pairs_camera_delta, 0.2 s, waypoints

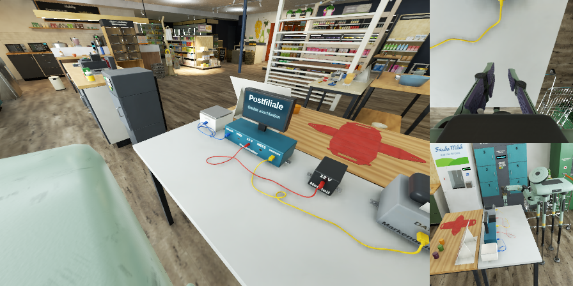R 439 242 260, 0 82 58, 68 43 -60, 28. Base. Camera 477, 0 -82 -58

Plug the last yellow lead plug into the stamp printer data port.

done
